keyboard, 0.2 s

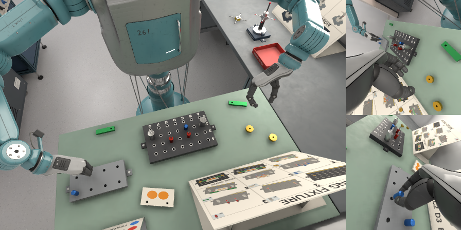R -333 655 163, 0 100 0, 100 0 -9, 3, tips 15 33 124, 16 59 125, 6 44 70. L 288 558 374, 16 91 -39, 99 -13 10, 38, tips 15 -20 125, 23 -74 125, 6 -73 125. Base. Camera 719, -4 86 50, 100 4 0

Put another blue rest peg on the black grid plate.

R> d11 r33 w1 e1 x3 middle 0 0 -2
